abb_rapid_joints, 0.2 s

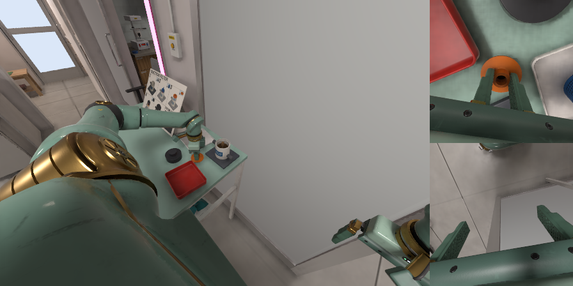R joints 93 34 -96 116 -126 101 -130, 395 -115 166, 0 0 -100, 0 100 0, 110. L joints 27 77 -46 95 -128 81 130, 368 500 22, 0 0 -100, 66 75 0, 24. Torso joints 387. Base. Head 49 43. Camera 104 63 579, 48 55 -68, 75 -66 0
T_ROB_R: MoveAbsJ [93.1,34.3,-96.1,115.5,-125.8,101.5,-130.0], vmax, fine, tool0;
T_ROB_R: g_MoveTo 110.0;
T_ROB_L: MoveAbsJ [27.4,77.1,-46.0,94.7,-128.0,81.4,130.1], vmax, fine, tool0;
T_ROB_L: g_MoveTo 24.4;
Set_torso [387.1];
Set_base [0.0,0.0,0.0];
Set_head [48.7,43.1];

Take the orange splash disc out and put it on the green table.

T_ROB_L: MoveAbsJ [27.1,76.6,-46.1,94.4,-128.4,80.9,130.4], vmax, fine, tool0;
T_ROB_L: g_MoveTo 0.0;
Set_base [-0.1,0.0,0.0];
